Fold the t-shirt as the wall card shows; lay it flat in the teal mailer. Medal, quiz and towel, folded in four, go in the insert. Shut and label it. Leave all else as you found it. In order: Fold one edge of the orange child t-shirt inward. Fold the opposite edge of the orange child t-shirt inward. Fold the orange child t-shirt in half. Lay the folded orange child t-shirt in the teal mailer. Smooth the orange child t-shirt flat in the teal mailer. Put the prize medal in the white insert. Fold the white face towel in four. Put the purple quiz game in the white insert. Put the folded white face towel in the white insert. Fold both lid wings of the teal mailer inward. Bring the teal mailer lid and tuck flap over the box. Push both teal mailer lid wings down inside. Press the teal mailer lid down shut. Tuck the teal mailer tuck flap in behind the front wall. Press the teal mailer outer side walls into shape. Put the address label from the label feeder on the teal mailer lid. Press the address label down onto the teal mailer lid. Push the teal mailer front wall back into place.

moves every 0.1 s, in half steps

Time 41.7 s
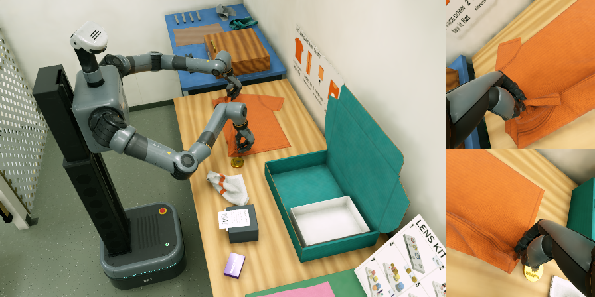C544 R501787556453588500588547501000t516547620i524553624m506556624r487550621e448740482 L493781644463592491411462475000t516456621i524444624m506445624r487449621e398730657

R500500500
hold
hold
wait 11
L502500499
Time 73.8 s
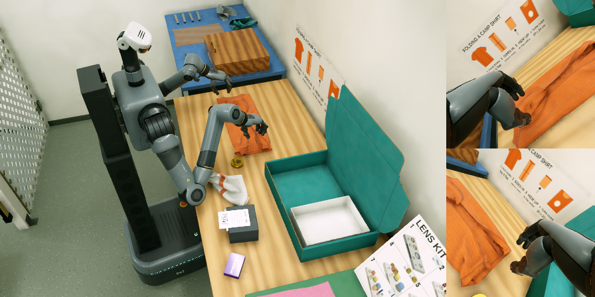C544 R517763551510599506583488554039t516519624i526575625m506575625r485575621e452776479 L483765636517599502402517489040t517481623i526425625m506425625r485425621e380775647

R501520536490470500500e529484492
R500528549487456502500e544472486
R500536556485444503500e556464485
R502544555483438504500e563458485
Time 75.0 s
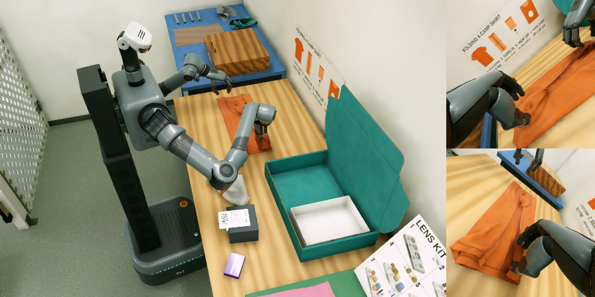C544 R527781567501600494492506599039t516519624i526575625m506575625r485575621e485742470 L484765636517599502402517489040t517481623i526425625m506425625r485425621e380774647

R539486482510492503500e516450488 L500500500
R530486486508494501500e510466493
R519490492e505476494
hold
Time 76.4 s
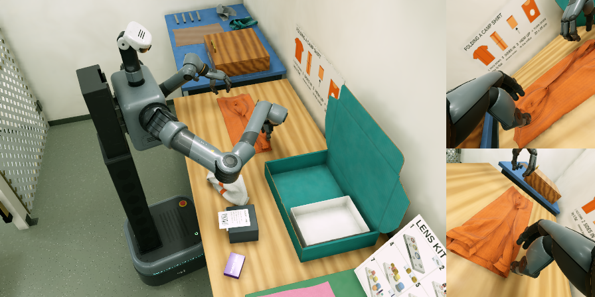C544 R533779567500600500485500599039t516519624i526575625m506575625r485575621e489733469 L482765638517599503402517487040t517481623i526425625m506425625r485425621e380776644

R501500477500506500500 L512500486500504500500e511494509 B500500518
R504500470500506500500 L518500480500506500500e516496508 B500500519
R505500465500506500500 L521500478500506500500 B500500521
R503500463500506500500 L521500478500508500500 B500500522
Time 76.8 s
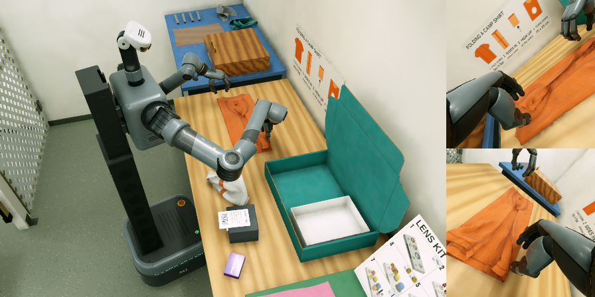C544 R533779569500600500484500599039t516519624i526575625m506575625r485575621e491731470 L481765639516599503402517486040t517481623i526425625m506425625r485425621e378775645

R503500463500508500500 L521500475499508498500 B500500522
R504500460500508500500 L523498474499508498500 B500500522
R504500458500508500500 L525498473500508500500 B500500522
R506500457500508500500 L526500472500508500500 B500500522
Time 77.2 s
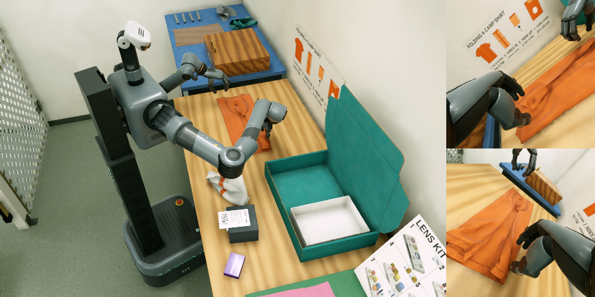C544 R533779569500600500483500599039t516519624i526575625m506575625r485575621e493728470 L480765640517599503403517485040t517481623i526425625m506425625r485425621e377775645

R504500458500508500500 L526502474500508500500 B500500520
R504498460500508500500 L524500475500508500500 B500500519
R504498460500508500500 L523500477500508500500 B500500517
R503500463500508500500 L521498475499508498500 B500500515
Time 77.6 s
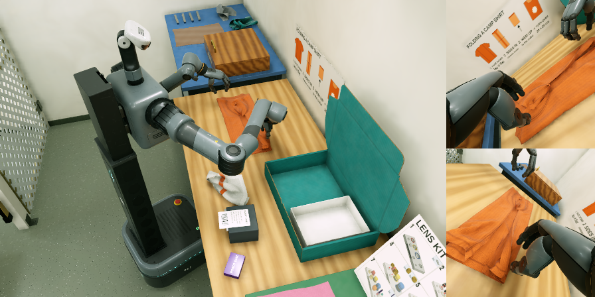C544 R533779569500600500484500599039t516519624i526575625m506575625r485575621e493723470 L481765639516599503402517485040t517481623i526425625m506425625r485425621e377775645

R504500468498506501500 L519498479499506498500 B500500512
R505500472500506500500 L517500483500506500500 B500500509
R504500475500506500500 L514500485500506500500 B500500506
R501500480 L511500487500504500500 B500500503
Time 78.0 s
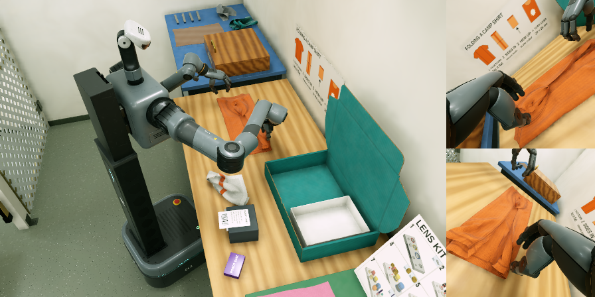C544 R533779567500600500486500599039t516519624i526575625m506575625r485575621e493719468 L482765638517599502402517487040t517481623i526425625m506425625r485425621e378774645

R500500486500502500500 L507500490500502500500
R500500490 L507500493500502500500
R500500493 L505500497
R501500494500502500500 L503500498
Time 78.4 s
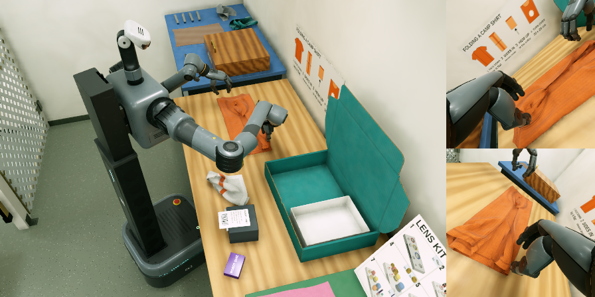C544 R533779565500600500486500599039t516519624i526575625m506575625r485575621e492717467 L483765636517599502402517488040t517481623i526425625m506425625r485425621e379774645

hold
hold
hold
L502500499
L506498488497500500500
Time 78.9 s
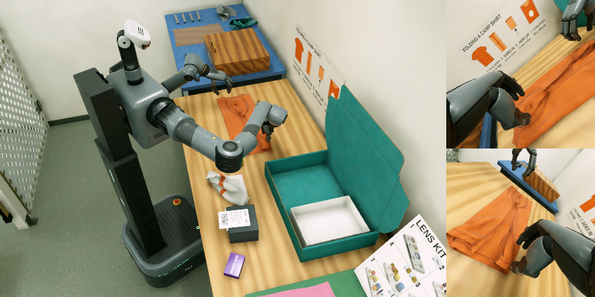C544 R533779564500600500487500599039t516519624i526575625m506575625r485575621e491716467 L484765636517599502402517488040t517481623i526425625m506425625r485425621e380774645

L518494470491502501500e521496502
L529492450487502502500e536490509
L538490429482502503500e549486507
L544486410479502505500e562482505
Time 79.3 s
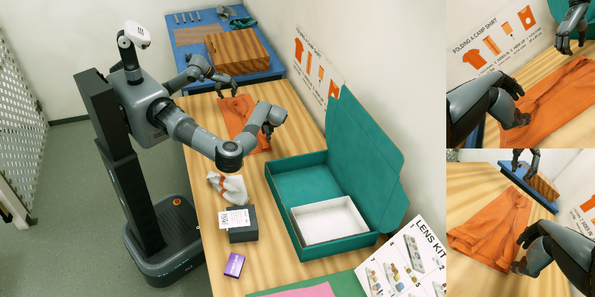C544 R533779564500600500487500599039t516519624i526575625m506575625r485575621e491716467 L491763623515598491402514488040t517481623i526425625m506425625r485425621e387772646

L546484392477504506500e574474504
L543484374477504509500e583466503
L538486363479502515500e590456500
L530492359483498517500e594446495
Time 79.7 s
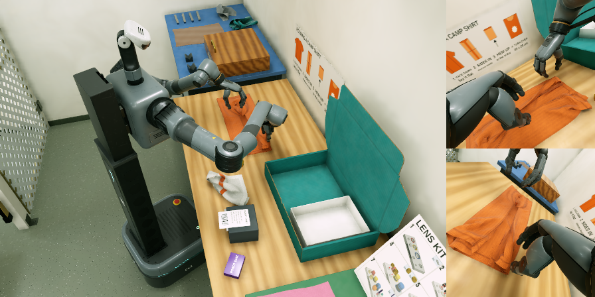C544 R533779564500600500487500599039t516519624i526575625m506575625r485575621e491716467 L500760594506597475401503488040t517481623i526425625m506425625r485425621e405765646

L518500360489496520500e592438491
L507510365495492521500e592430484
L499520378501486522500e585424479
L493530397507482520500e579420473
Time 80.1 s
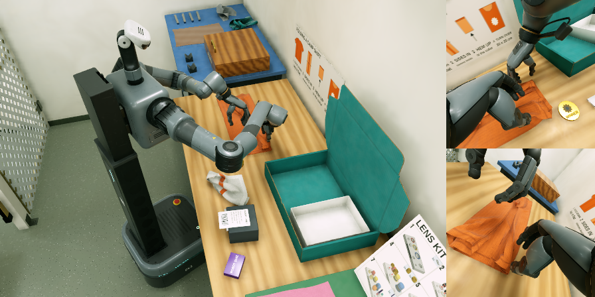C544 R533779564500600500487500599039t516519624i526575625m506575625r485575621e491716467 L501763566492596473403487480040t517481623i526425625m506425625r485425621e425750643

L492538420513478515500e571418469
L494542443517474510500e560420467
L498540462520472503500e551422464
L502538482522472499500e541428464
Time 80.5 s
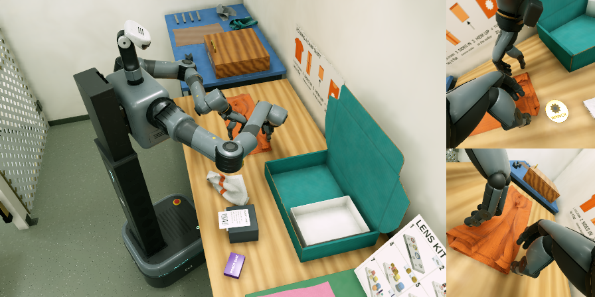C544 R533779564500600500487500599039t516519624i526575625m506575625r485575621e491716467 L500773555491598485410486460040t517481623i526425625m506425625r485425621e439732635

L505534497519472496500e532436465
L507526507517474493500e524446468
L509518513516478491500e520454469
L509512513511484492500e514464475
